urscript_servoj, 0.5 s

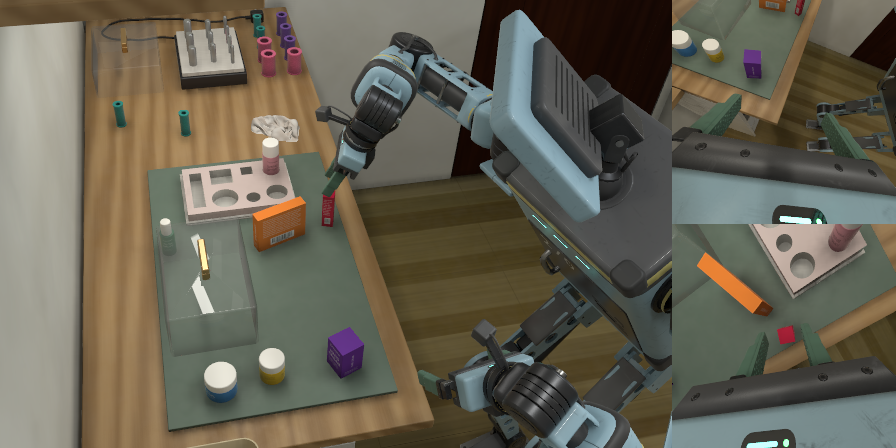R joints 120 87 -69 136 -102 100 82, 408 -418 128, 33 -24 -91, -58 -81 0, 46. L joints 99 39 -36 106 -71 90 -33, 485 119 207, -8 -75 -66, -99 12 -2, 110. Torso joints 306. Base. Camera 1017 597 1155, -38 -61 -70, -87 49 4
servoj([2.0932, 1.5122, -1.2039, 2.3785, -1.7735, 1.7384, 1.4293]) # right
rq_move(149) # right
servoj([1.7287, 0.6868, -0.6351, 1.8475, -1.2317, 1.5673, -0.5675]) # left
rq_move(0) # left
set_torso([0.306])
set_base([0.000, 0.000, 0.0000])

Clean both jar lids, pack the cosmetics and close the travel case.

servoj([1.9888, 1.5380, -1.2676, 2.4084, -1.8909, 1.6265, 1.4630]) # right
